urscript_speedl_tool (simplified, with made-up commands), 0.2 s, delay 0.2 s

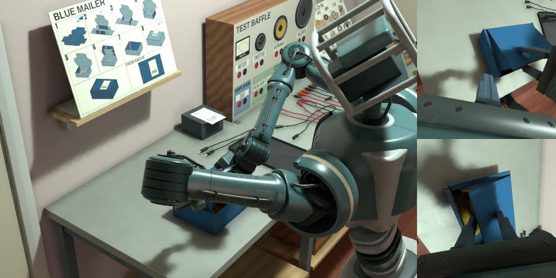R 26 949 1365, -45 82 36, -65 -57 50, 41. L -46 911 1240, 0 81 58, 91 -24 33, 0. Base. Camera 1858, 0 50 87, 100 1 0

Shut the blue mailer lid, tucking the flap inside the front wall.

right: speedl(in_tool([0.004, -0.014, -0.003, 0.57, 0.01, -0.01]), a=5)
right: rq_move(135)
left: speedl(in_tool([0.004, -0.008, -0.011, 0.10, -0.10, 0.05]), a=5)
left: rq_move(255)
set_base([0.000, 0.000, 0.00])
